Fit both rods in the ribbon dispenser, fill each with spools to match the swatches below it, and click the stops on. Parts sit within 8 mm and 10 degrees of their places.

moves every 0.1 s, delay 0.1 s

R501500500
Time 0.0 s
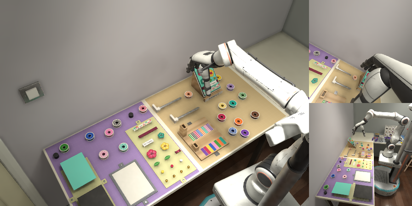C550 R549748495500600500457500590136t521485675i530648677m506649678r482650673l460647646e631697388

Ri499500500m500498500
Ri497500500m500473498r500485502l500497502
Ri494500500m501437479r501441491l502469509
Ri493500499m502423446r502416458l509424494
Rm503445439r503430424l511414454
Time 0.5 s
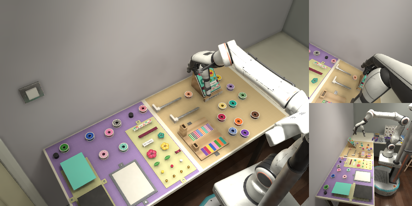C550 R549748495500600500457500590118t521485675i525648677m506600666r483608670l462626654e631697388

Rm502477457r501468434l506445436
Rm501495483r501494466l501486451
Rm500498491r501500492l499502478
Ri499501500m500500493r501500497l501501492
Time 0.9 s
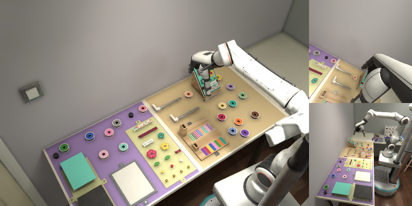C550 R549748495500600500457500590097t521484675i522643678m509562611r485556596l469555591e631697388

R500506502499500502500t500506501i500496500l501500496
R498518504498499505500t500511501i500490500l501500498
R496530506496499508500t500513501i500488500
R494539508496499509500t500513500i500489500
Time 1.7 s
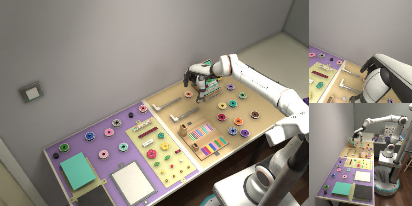C550 R543774500483598490454501589061t522508677i522620678m509562605r486556594l470555585e627696391

R490553508496499510500t500511500i500488500
R490551507497500510500t500510500i500488500
R491549506497500509500t500510500i500489500
R492545505497500509500t500510500i500495500
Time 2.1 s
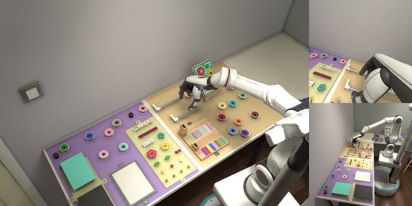C550 R537796503470594483452500588040t522522677i522605678m509562605r486556594l470555585e620696402

R491543503497500509500t500498500
R490539500496499509500t500508499i500488498m500500499r500501498l501501498
R490534498496499509500t500502500i500498500m500500501r500501500l501500500
R492523496497500508500t500505500m500500501
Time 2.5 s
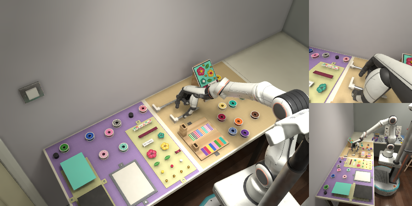C550 R532813504459588477451500587028t522529676i522596677m509562604r486557592l470556584e614697416

R495512496499500506500t500504500i500498500m500500501r500500501l500499500
R498504498t500502500i499501500
R500501499
Ri499503500
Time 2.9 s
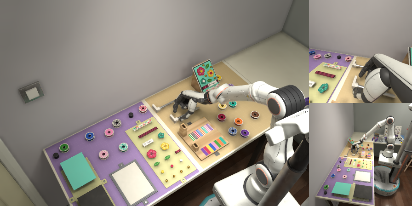C550 R530818503453585475450498587025t522533676i522598678m509561605r486557593l470555584e611699423

Rl500501500
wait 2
R501499499
hold
R501498499
hold
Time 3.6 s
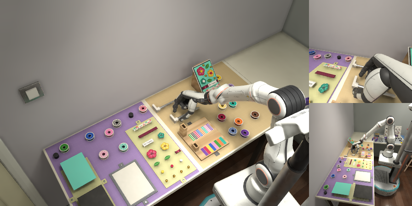C550 R530818502453585475450498587026t522533676i521600678m509562605r486557593l469556584e611699422

R501499500
hold
R500503499499500500500
R499509498
R499514497t500505500i500496500
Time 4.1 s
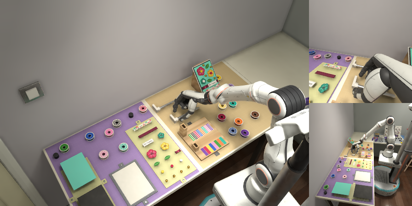C550 R530819502453585475450498587026t522533676i521600678m509562605r486557593l469556584e611699423

R499515497
R499512498i500495500
R499509498t500504500i500495500
R499506498i500495500
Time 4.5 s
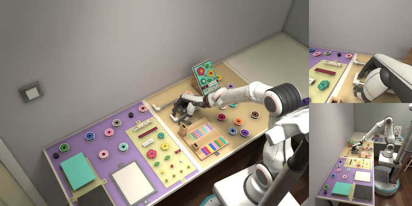C550 R529825502453585474450499587020t522538676i522596678m509561605r486557593l469556584e609700426

Rt500503500i500495500
Rt499503500i500495500
Rt499504500i500495500
Rt499504500i500495500
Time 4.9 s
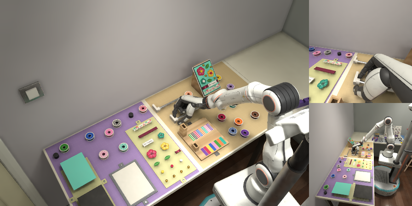C550 R529826501453585474450499587014t522540677i522590678m509561605r486557593l469556584e609701427

Rt499504500i500494500
Rt499504500i500494500
Rt499505500i501494500
Rt499506498i501494498
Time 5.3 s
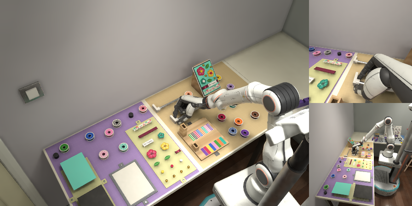C550 R529826501453585474450499587008t522544677i522585679m509561605r486557593l469556584e609701427

Rt501516495i503484494m500500496r500501497l501500497
Rt502524492i504477491r500500496l501501496
R501498500t500516495i502485495m500500495r500500496
R500495500t500512496i501490496m500500495r500500496l501501496
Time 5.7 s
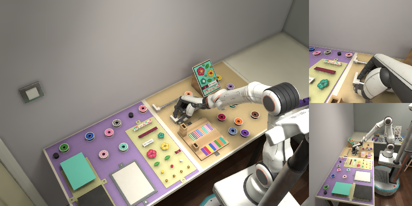C550 R529826501453585475450499587006t522545676i523582678m509562602r486558591l470556582e609701427

R500488500t500512497r500500496
R501481500t501512497m500500496r500501496l501501497
R502477499498500499500m500500496r500501496l500501497
R504479498494500496500t501515496i502486496m500500496r500501496l500501497
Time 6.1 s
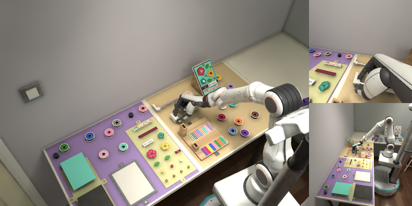C550 R529822501453585475451499587006t522545676i522583678m509562598r486558586l470557578e610700424

R507482498491499494500t502517495i503483495m500500496r499501496l500501497
R510483498489499492500t502520494i503481493m500500496r499501497l500501497
R513484496487499491500t502524492i504477491m500501496r499501497
R516485494486499490500t502527491i504475490m500501497r500502498
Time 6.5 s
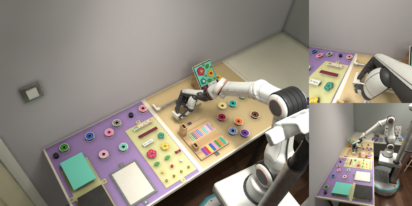C550 R531814500460584464451513586006t522545676i523583678m509562592r486559581l469559574e612698420

R518486492485499489500m500501498
R519487489485499488500r500502499
R520489487485498488500
R520491485484498489500
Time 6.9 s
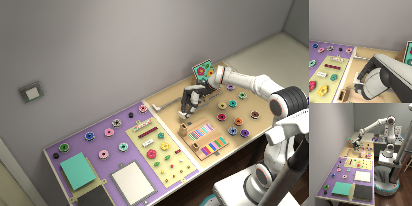C550 R539808495472580447455538581006t522546676i522582678m509564590r486560580l469559573e612698421

R520492483484498489500
R518494480484498489500
R516495479484498489500
R514498477483498489500
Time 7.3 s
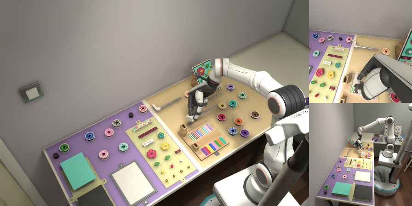C550 R548804487485570430462561569006t522546676i522582678m509564589r486561579l469559572e611699424

R512499477484498489500
R508500476484498489500
R505502476484498489500
R502505477484498489500
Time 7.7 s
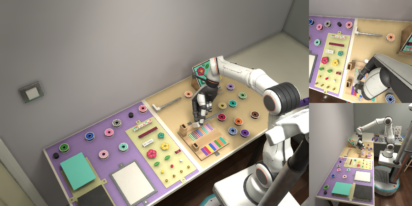C550 R554802477495554416472580553006t522546676i522582678m509564589r486561579l469559572e609701428

R500506477483498489500
R497508477483498490500
R495510479484499490500
R494511482484499490500
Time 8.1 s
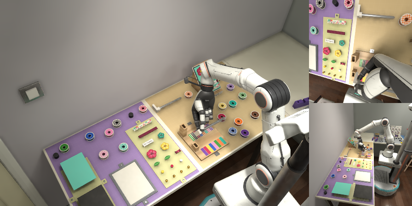C550 R554804467503533406486594532006t522546676i522582678m509564589r486561579l469559572e603705436

R495512485484499490500t504527491
R496511489487499491500
R497508493491499494500
R499504496495499497500
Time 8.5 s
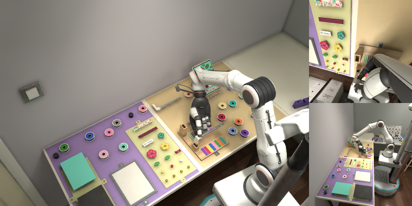C550 R552808460508511401500599511006t522546676i522582678m509564589r486561579l469559572e595712446

R500501498498500499500t503525491i504477491
Rt502518494i503484494m500501499l500501499
Rt502511497i502490497
Rm500500499
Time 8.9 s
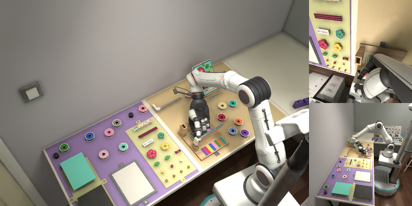C550 R551808459508506400503600506006t523546676i522583678m509564589r486561579l469559572e593714448

R502500501500500499500t501511497
R503502502499501497500l501499500
R502504501499501497500
R501506500
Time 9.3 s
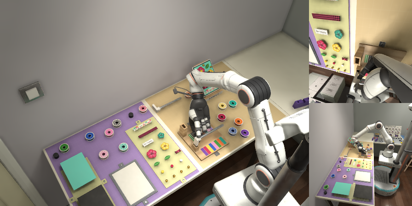C550 R551809460508505400505600505007t523546676i523584678m509564588r486561579l469560572e593715449

R501507499
R501507499
R501505499
R501506499t502515496i501488496m500500501
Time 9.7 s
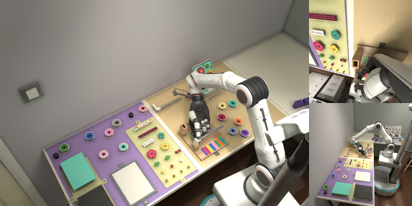C550 R552812460508504400506600505007t522545676i523582678m509564588r486561579l469559572e592717450

R500507499t503520494i502486495
R500507499t505525493i502486495
R500506499t506529491i502485494
R500504498t508531491i503484494
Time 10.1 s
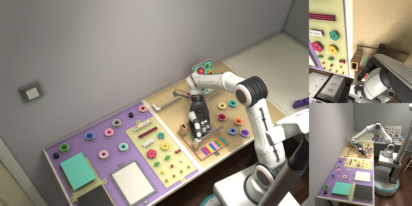C550 R552814460507504400506600504009t520541677i523578677m509564589r486561579l469559572e592718452

Rt505532490i504480491
hold
Rt505534489i504479490
R500501498t506541485i505473486
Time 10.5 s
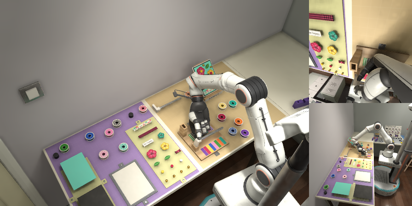C550 R552814460508504400506600505009t519540677i524576676m509564589r486561579l469559572e592718452

R500499498t505536488i504476489
R502496499t502515496i501490496
R504493500t501499500i501501500
R504491502506501504500t501497500i501500500
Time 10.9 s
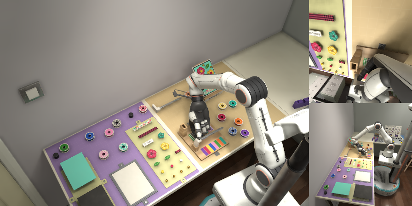C550 R552814461507504400506600505008t519542677i523578676m509564589r486561579l469559572e592718451

R501490505512501508500t500495501i501500500
R499489507516501510500t500495500i500501499
R497489508516502510500t500495500i499504499m500500501r500500501l500500501
R497487508516502511500t501500500i498509501m500501505r500499502l500499502
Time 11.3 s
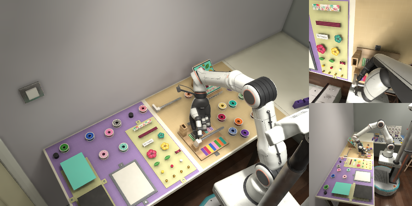C550 R552811463505522403495597522013t519538677i524579676m509564589r486561579l469559572e597711444

R497486507516502511500t502506500i498506502m499498516r500496515l501496513
R497485505515500510500t502509500i499502502
R498486502512497509500t501508500r500498510
R499486499511495509500t500507500i500496500
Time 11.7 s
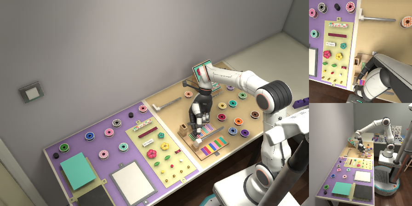C550 R550807466499544410481588543010t521543677i522586678m509562604r486557593l469555584e604703432

R500487496511495510500t500506500i500495500
R501487493511494511500t500505500i500495500
R501487492511494511500t500505500i500495500
R501488491512494510500t500505500i501495500
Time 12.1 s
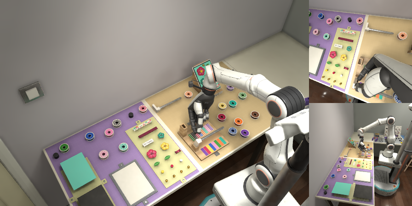C550 R549802465499558418464576554000t521550677i523581678m509562605r486557594l470555585e610699420

R502490490512495510500t500505500i501495500
R502491489511495511500t500505500i501495500
R503492489511494511500t500505500i500496500
R503494488512494511500t500507498i501493498m500500499r500500499l501500499
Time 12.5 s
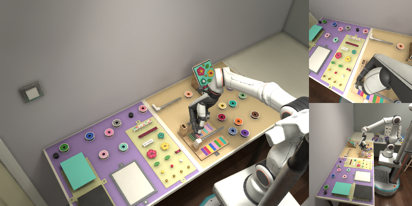C550 R549799461496571430448558562000t522556677i524576679m508562605r486557594l470555585e618696406

R503495488512494511500t502520492i504480492m500500496r500501496l501501497
R503498489511494510500t501517494i503483494m500500495r500500496l501501496
R503500491511494510500t501510497i501490497m500500495r500500496l501501496
R502503492509495509500t500503499i499497499m501500496r500500496l501501496
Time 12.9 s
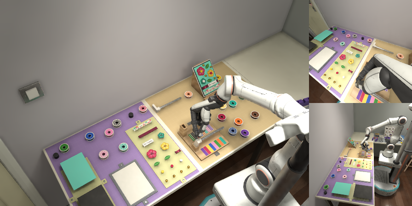C550 R550799457490582443434538565000t522558676i525574678m508562601r486557590l470556581e625696392

R502506493507497507500t500503499m501500496r500500496
R502510496503498504500t500503498i500498499m500500496r500501496l500500497
R501513499i500497499l500500498
R500514500500500500500m500500499r499502499l500500499
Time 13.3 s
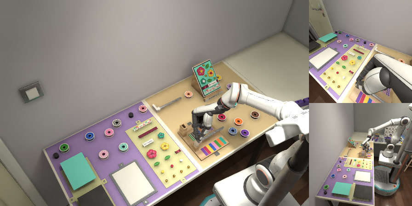C550 R550802455485585450428526564000t521557676i524574679m509562596r486558585l470557577e628697386

R500512500m500500501l500500501
R501511500r499501501
R502514499t500505499r500500501
R502518498t500506498i500503500
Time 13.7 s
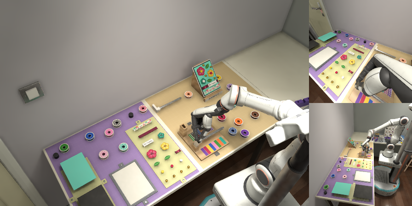C550 R550805456485585450428525565000t521553677i525569677m509562596r486559585l469557578e627697388

R503521497t500506498i500505501
R503519497
Ri499511504
R503514496t503522494i500502502m500500501
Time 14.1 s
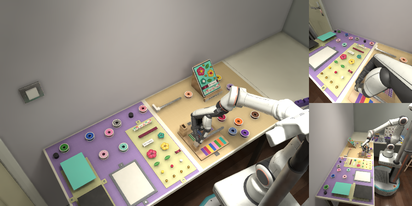C550 R550807456484585449428525565000t520547678i526561672m509562596r486559586l469557578e626696390

Rt504536487i502489495m500500499
Rt506547480i504480489m500500497r500501497l500501498
R502515497t506548481i504480489m500500496r500501496l501501497
R502517497m500500496l501501497
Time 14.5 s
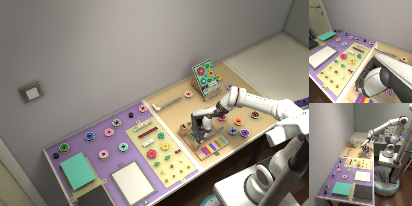C550 R550808456485585449428526565000t519548678i526559672m509562595r486559584l469558577e626697390

R502519497m500501496r500501497l500501497
R502521496t507549480i504481489r499501497
R503522496i504481489m500501498l500501498
Rr499501498
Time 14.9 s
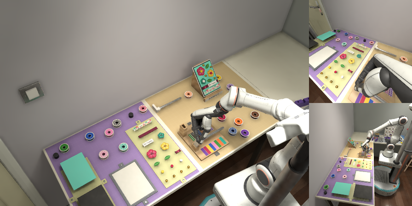C550 R550808456485585449429526565000t519547678i527558672m509563590r486560580l469559573e626696391

Rt507550480i504480489
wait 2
R503523495
R503525495
R503527495
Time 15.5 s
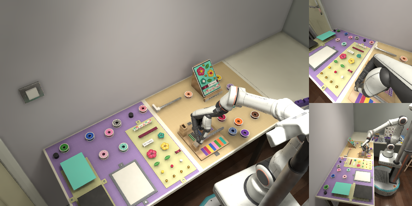C550 R550808456485584448429527565000t519546678i527556672m509564590r485561579l469559572e625696392

R503528495
R499501501500500500500
hold
R498503500
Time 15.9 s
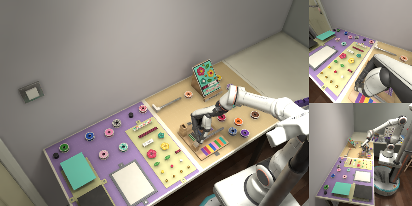C550 R550808457486584447429529565000t518548678i526559673m509564590r485561579l469559572e625696392

hold
hold
R500502500
R500498500
